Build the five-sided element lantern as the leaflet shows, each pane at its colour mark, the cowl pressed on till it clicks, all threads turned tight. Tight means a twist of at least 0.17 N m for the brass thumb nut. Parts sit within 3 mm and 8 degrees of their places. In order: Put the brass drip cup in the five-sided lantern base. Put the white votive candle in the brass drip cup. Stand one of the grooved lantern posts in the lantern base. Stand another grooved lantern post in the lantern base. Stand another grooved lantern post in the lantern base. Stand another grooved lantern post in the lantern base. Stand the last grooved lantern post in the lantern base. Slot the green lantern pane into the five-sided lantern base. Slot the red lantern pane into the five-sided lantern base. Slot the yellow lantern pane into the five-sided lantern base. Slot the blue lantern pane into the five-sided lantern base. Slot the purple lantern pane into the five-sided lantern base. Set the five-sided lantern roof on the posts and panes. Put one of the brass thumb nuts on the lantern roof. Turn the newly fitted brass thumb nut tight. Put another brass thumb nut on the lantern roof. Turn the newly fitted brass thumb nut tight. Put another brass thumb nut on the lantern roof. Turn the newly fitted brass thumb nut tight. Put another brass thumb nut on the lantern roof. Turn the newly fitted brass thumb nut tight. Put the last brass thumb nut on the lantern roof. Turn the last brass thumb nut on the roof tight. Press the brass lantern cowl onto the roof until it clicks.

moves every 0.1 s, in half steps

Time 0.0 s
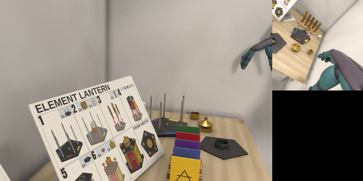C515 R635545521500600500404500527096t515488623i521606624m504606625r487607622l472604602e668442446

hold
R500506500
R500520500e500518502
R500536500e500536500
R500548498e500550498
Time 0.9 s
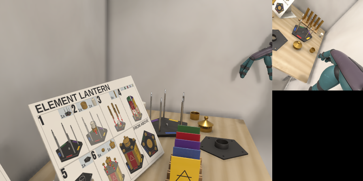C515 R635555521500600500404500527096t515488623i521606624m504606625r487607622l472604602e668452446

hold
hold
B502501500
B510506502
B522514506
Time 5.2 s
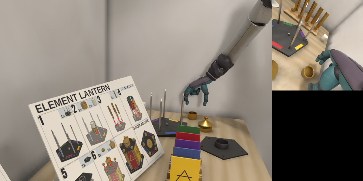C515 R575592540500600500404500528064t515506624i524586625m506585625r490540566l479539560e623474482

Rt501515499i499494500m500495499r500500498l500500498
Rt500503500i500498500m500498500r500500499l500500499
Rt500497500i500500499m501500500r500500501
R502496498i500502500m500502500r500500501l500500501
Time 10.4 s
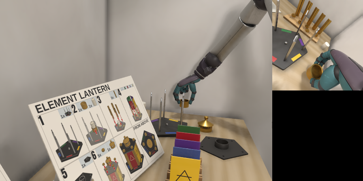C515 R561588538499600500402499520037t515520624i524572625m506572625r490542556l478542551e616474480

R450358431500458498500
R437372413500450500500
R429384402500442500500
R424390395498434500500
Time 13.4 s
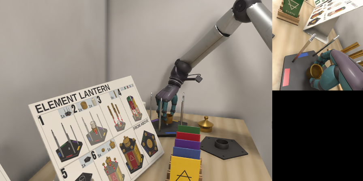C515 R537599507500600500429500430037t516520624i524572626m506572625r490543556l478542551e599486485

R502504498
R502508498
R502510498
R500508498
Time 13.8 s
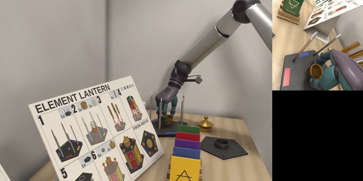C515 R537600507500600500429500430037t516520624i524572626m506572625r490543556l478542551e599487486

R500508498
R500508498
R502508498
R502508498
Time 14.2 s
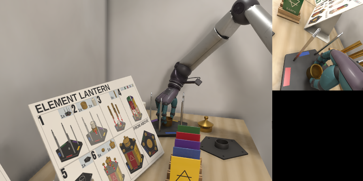C515 R537602507500600500429500430037t516520624i524572626m506572625r490543556l478542551e599488487

R502508498
R502506498
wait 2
R502502498t501516497i498491498m500493498
Rt500505499i499497499m500498499
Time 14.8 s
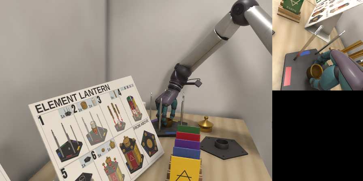C515 R537604507500600500429500430037t516520624i524572625m506572625r490543556l478542551e599489487

Rt500499500i500501500m500501500
Rt500497500i501503500m500503500
Rt500495500i500505500m500505500
Rt500491500i500511500m500510500r500498504l500498504
Rt500494500i500508500m500508500l500499503
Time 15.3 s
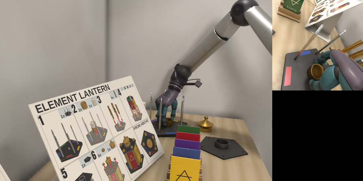C515 R537604507500600500429500430050t516513624i524579625m506579625r490542557l478541552e599489487

Ri500504500r500498507l501498505
Rm500501501r500500504l501499503
Rt499500500r500500502
Rr500500502l500500502
Rr500499503
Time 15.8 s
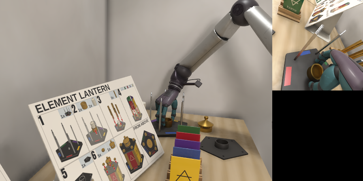C515 R537604507500600500429500430058t515510624i524583625m506583626r490541563l478539557e599489487

Rr500500502l500500502
Rr500500502l501500502
hold
R500480498
R500446498
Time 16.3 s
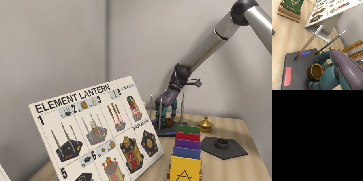C515 R537603507500600500429500430058t515510624i524583625m506583626r490540566l479539559e599489487

R500412498
R502388498
R502378498
R502374498
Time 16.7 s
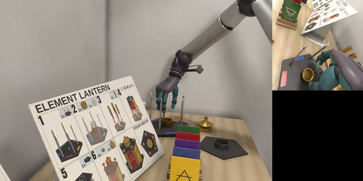C515 R537586507500600500429500430058t515510624i524583625m506583626r490540566l479539560e603479481

R497380506500508500500t500503500i500499500m500498499
R491392519500524500500t501510500i499495500m500495499r500500498l500500499e515458456
R478418549500550500500t500504500i499498500m500498500r500500499l500499500
R460450583500574500500t501511499i499494499m500495499r500500498l500500499
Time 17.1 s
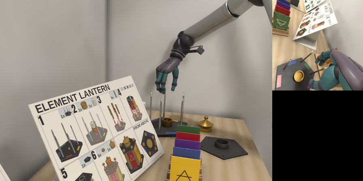C515 R536569509500600500423500436049t515516624i524580625m506580625r490540565l479539559e606472473

R443480615500592500500t500498500i500499500m500500501r500500501l500500501
R434498633500600500500
R431512639500604502500m500501501
R431520639502604502500
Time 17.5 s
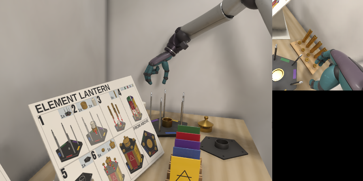C515 R525566532501600499400501492048t515516624i523579625m506579626r490540566l478539560e600476475

R437534628502606500500t500499500
R444550613504606501500
R453570590504604501500
R465588567504600501500
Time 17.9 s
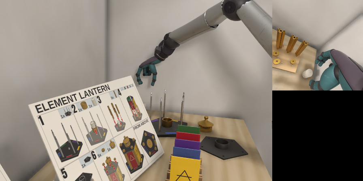C515 R515574553501600498415501553049t515515624i523579625m506579626r490540566l478539560e584486474

R477592545504588501500
R486586524504572501500
R494564511504550501500
R500536502504528501500
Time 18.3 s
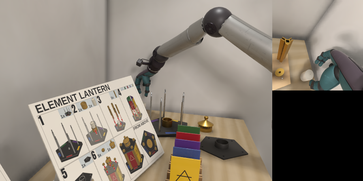C515 R511587559500600499445501583049t515515624i523579625m506579626r490540566l478539560e568500467

R502514500
R502504498
hold
hold
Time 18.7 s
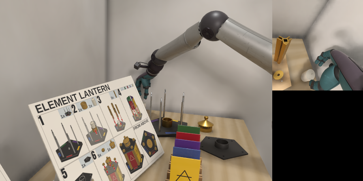C515 R511591559499600500452500588049t515515624i523579625m506579626r490540566l478539560e566502465

hold
hold
R504500499
hold
hold
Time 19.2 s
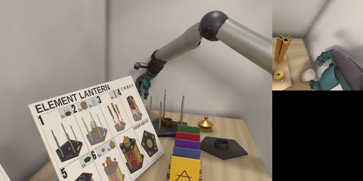C515 R511591559499600500452500587049t515515624i523579625m506579626r490540566l478539560e566502465

hold
R502514500e492516501
R504530501
R504542501
R504542501
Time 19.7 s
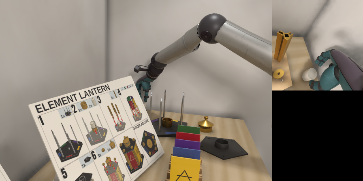C515 R512595559500600500451500587049t515515624i523579625m506579626r490540566l478539560e565505466

R504538501
R502536498
R502524498
hold
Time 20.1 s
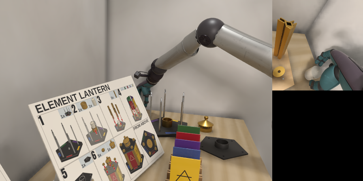C515 R512601559500600500452500587049t515515624i523579625m506579626r490540566l478539560e564508467

R502502498
Rt500505500i500495500m500494499
hold
Ri500495500m500495500
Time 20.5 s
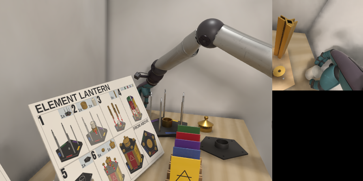C515 R512602559499600500452500587042t515518624i523575625m506575625r490540566l478539560e564508467

Rt500504500i500495500m500495500
Ri500495500m500495500
Rt500504500i500495500m500495500
Rt500504500i500495500m500495500
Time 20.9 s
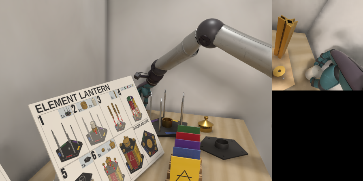C515 R512602559499600500452500587032t515522624i523569626m506569625r490540566l478539560e564508467

Rt500499500i500497500m501500500
Rt500505499i500498499m500498499r500500499l500500499
Rt501511498i500496499m500496499r500500497l501500497
Rt501516497i499494498m499494498
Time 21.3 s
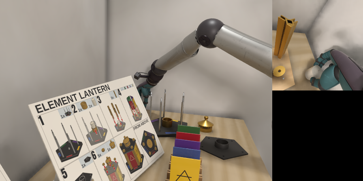C515 R512602559499600500452500587030t515523624i524568625m507568625r490540564l479539558e564508467

Rt501514497r500500497l501501497
Rt501515497i499492498m500492497r500500497l501501497
Rt501514497
Rr500500497l500500498
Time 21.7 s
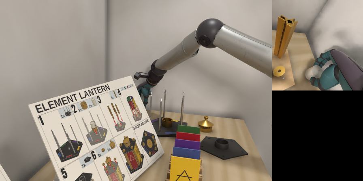C515 R512602559499600500452500587029t516523624i524568625m507567625r490540561l479540555e564508467

Rl500500498
Rm499493498r500501497l500500498
hold
Rr500501498l500501498
hold
R500496498
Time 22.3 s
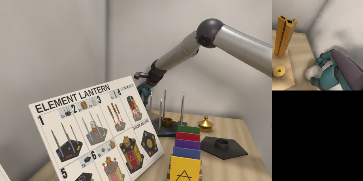C515 R512602559499600500452500587029t516523624i524568625m506567625r490541557l478541551e564508467

Rr500501499l500501499
hold
hold
R502470498500492500500
R505438493500480500500
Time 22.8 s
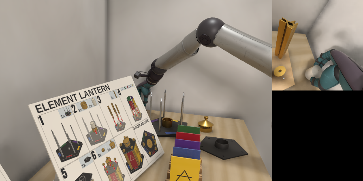C515 R512600559500600500449500586029t516523624i524568625m506567625r490542556l478542551e565507467

R516402476500456500500
R528382454500432500500
R538376427500416500500
R545378408500408500500
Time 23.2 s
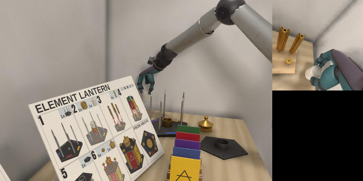C515 R516581551500600500420500561029t516523624i524568625m506567625r490542556l478542550e580488472

R550388392500406500500e621402501
R552394387500408500500
R555400383498410502500
R557404382498410502500
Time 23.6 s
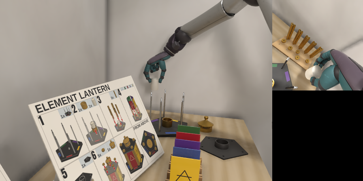C515 R524565534500600501401500517029t516523624i524568625m506567625r490542556l478542550e600472471

R559410382498408500500
R557422384498406500500
R551448399498406498500
R544478416498410500500
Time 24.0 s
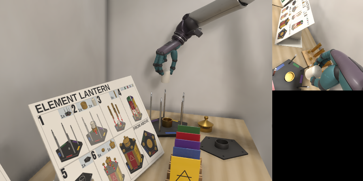C515 R534551513500600502410500456029t516523624i524568625m506567625r490542556l478542550e611465466

R529512444496424499500
R519532467496442499500
R508530485496466497500
R505516493
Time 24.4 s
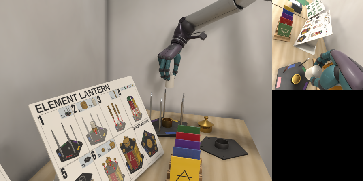C515 R537555507500600500428500430029t516523624i524568625m506567625r490542556l478542550e610468470

hold
hold
hold
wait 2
R502526500
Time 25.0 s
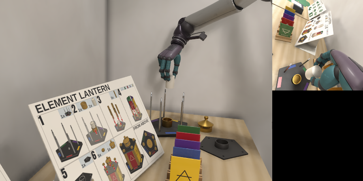C515 R537555507500600500429500430029t516523624i524568625m506567625r490542556l478542550e610468471

R500556500
R500588500
R500602500
R502612498
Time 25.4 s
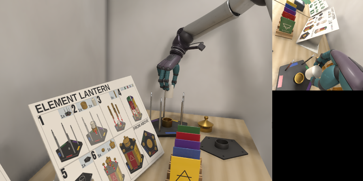C515 R537568507500600499429500430029t516523624i524568625m506567625r490542556l478542550e607473475

R502610498e476542537
R502598498e477540533
R502580498
R502550498
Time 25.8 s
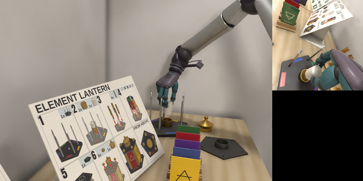C515 R537586508500600499429500430029t516523624i524568625m506567625r490542556l478542550e603480482

hold
hold
hold
hold
R500502498
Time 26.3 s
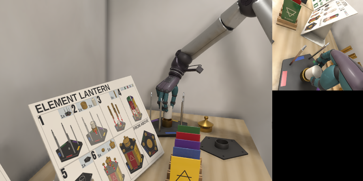C515 R537589508500600500429500430029t516523624i524568625m506567625r490542556l478542550e603481483

R503508496
R503512496
R503512496
R500512498
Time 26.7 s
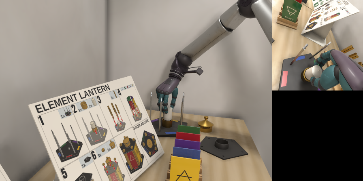C515 R537591507500600500429500430029t516523624i524568625m506567625r490542556l478542550e603482483

R500512498
R500512500
R502512498
R502512498
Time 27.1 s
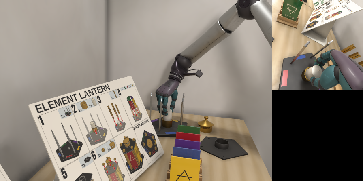C515 R537594507500600500429500430029t516523624i524568625m506567625r490542556l478542550e602483484

R502512498
hold
Rt500515497m501493498r499501500
R502500498
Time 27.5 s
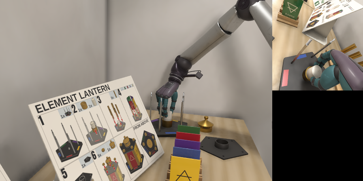C515 R537595507500600500429500430029t515523624i524568625m507567625r490543556l478542550e602484485

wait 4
R500500498
hold
hold
Rt501508499i499496500m500496499
Rt500501500i500501500m500499500
Rt500498500i500502500m500502500
Rt500496500i500504500m500504500
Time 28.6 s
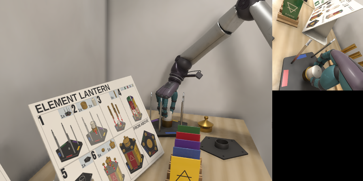C515 R537595507500600500429500430032t515521625i524569625m507568626r490543556l478542550e602484485

Rt500492500i500510500m500511500r500499502l500499501
Ri500508500r500498504l501498505
Rt500497500m499506500r500499503l500499504
Rr500499506l501498504
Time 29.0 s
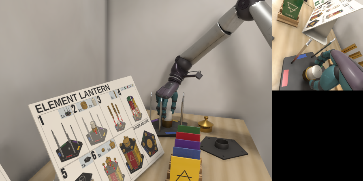C515 R537595507500600500429500430049t515514625i524578626m507579626r490541560l478540554e602484485

Rl501499504
Rr500499505l501500504
Rr500500502
Rr500500502
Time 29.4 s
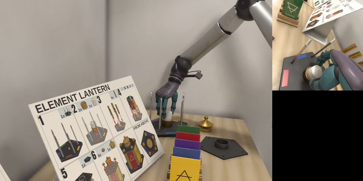C515 R537595507500600500429500430048t515515625i524578626m506579626r490540566l479539559e602484485

Rl500500501
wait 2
R502464498
R502428498
R502396498
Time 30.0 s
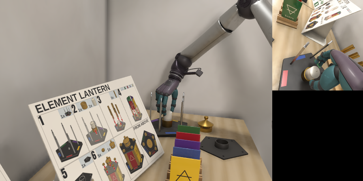C515 R537590507500600500429500430048t515515625i524578626m506579626r490540566l478539560e603482483

R502386498
R502392498
R502406498
R502440498
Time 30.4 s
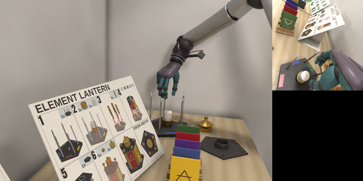C515 R537572507500600500429500430048t515515625i524578626m506579626r490540566l478539560e607474476

R502470498
hold
hold
hold
Rt500499500i499502500m500499499
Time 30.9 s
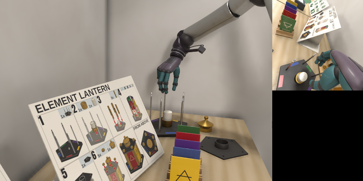C515 R537568507500600500429500430048t515515625i524578626m506579626r490540566l478539560e608472475

Rt500494501i498508501m499489495
Rt500484501i495518501m499474480
Rt500478499i494522499m500469462
Rt501480497i494517497m501479458
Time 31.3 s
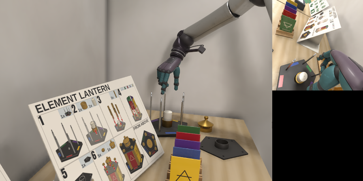C515 R538568507500600500429500430060t515499626i519597626m505551603r490540566l478539560e608472475

Rt500489497
Ri498503499
Rm500500496
Rt500499500
Rm500500499
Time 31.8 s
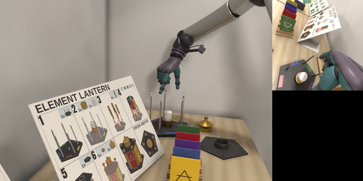C515 R537568507500600500429500430071t515488623i515605624m506544574r490540566l478539560e608472475

hold
hold
R477484494504498503500t500517502i500489502
R447472488505496505500
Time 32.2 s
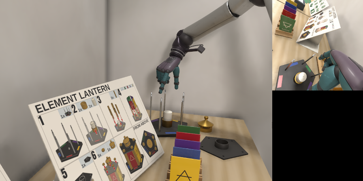C515 R535567507499600500429500429059t515497625i515598626m506544574r490540566l478539560e607472475

R406470477509494507500t500513500i500486500
R377478470509492509500t500509500i500489500
R356488465508492511500t500511500i500489500e426536496
R348496464508492511500t500513500i500488500
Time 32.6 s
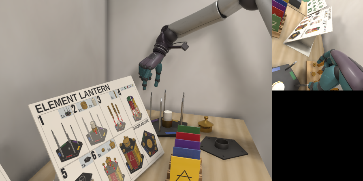C515 R514564502494600505433500426036t515512625i515583626m506544574r490540566l478539560e599476474

R346500463510494512500t500511500i500489500
R348502466510494512500t500509500i500488500
R355508467510494512500t500507500i500495500
R367514469509494509500t500503500i500495500
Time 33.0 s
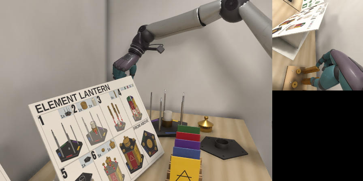C515 R487565497488599510436500424019t515523625i515571626m506544574r490540566l478539560e583486473

R397524475507494509500t500500499i500497499
R428528482505494509500t500505499i500492499m500500499r500500499l500500499
R463522492t500504499i500497499m499500500l501500500
Rt501508499i501494499m500500498r500500498l501500498
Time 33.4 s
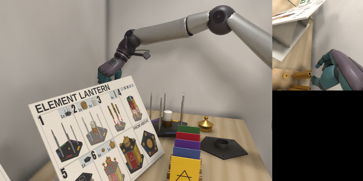C515 R475569494484598512438500422013t515527624i516566625m506544573r490540565l479539559e574497472

R498502498502500502500t500498501i499503501m500500501r500500501l500500501
Rt500497501r500500501l500500501
hold
Ri500501500
R502510500
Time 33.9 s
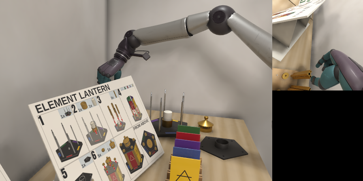C515 R474569494483598513438500422016t515525625i515569626m506543574r490540566l479539560e574497472

R504530503
R504548503
R504556503
R502546500
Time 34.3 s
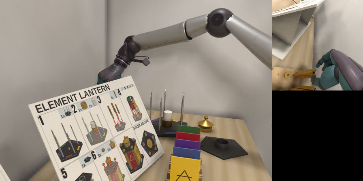C515 R475575494484598513438500422016t515525625i515569626m506544574r490540566l479539560e573500473

hold
hold
hold
Rt500506500i500494500
